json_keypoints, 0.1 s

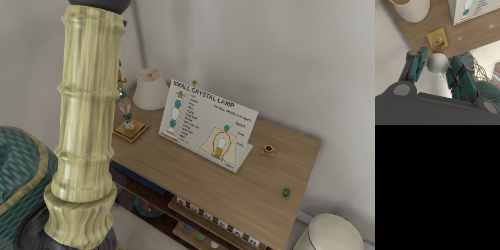R 625 204 406, 0 0 -100, -61 -80 0, 54. Base. Camera 30 -544 943, 58 40 -71, 54 -84 -3
{"arm": {"points": [625.2, 204.2, 526.5, 647.7, 233.6, 406.5, 603.2, 175.1, 406.4]}, "base": [0.0, 0.0, 0.000]}

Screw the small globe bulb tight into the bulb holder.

{"arm": {"points": [625.2, 204.3, 526.3, 641.6, 237.4, 406.4, 609.1, 171.5, 406.2]}}
